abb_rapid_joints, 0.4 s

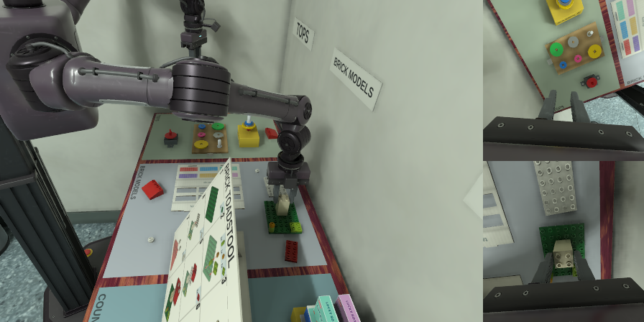R joints 98 46 -124 70 -65 14 52, 559 -378 64, 0 0 -100, 90 -43 0, 36. L joints 132 33 -127 95 -76 33 94, 514 202 289, 0 0 -100, -78 -63 0, 25. Torso joints 719. Base. Camera 146 -841 642, 40 70 -59, 88 -47 4
T_ROB_R: MoveAbsJ [97.7,45.5,-123.5,69.7,-65.1,14.2,51.5], vmax, fine, tool0;
T_ROB_R: g_MoveTo 35.8;
T_ROB_L: MoveAbsJ [132.4,32.8,-126.7,94.9,-76.1,33.3,93.8], vmax, fine, tool0;
T_ROB_L: g_MoveTo 24.7;
Set_torso [719.3];
Set_base [0.0,0.0,0.0];

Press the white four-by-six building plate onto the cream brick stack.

T_ROB_R: MoveAbsJ [98.4,45.8,-123.4,70.2,-65.9,14.2,51.6], vmax, fine, tool0;
T_ROB_R: g_MoveTo 40.4;
Set_base [-0.1,0.1,0.0];
